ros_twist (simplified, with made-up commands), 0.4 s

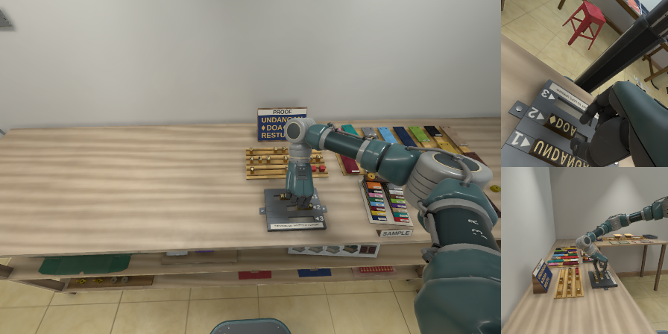R 460 -179 58, -2 0 -100, -100 5 2, 11, tips 15 28 124, 15 66 125, 7 43 68, -10 41 60, -22 40 55. Base. Camera 130 -7 651, 62 -3 -78, -5 -100 0

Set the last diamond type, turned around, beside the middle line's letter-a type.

twist: {linear: {x: 0.056, y: 0.054, z: 0.010}, angular: {x: 0.00, y: 0.00, z: -1.20}}
gripper: {position: 0.012}
thumb: {thumb_x: 0.000, thumb_y: -0.001, thumb_z: 0.003}
index: {index_x: -0.001, index_y: 0.003, index_z: 0.000}
middle: {middle_x: -0.002, middle_y: 0.000, middle_z: 0.007}
ring: {ring_x: 0.000, ring_y: -0.003, ring_z: 0.013}
little: {little_x: 0.001, little_y: -0.001, little_z: 0.005}
cmd_vel: {linear: {x: 0.000, y: 0.000}, angular: {z: 0.000}}
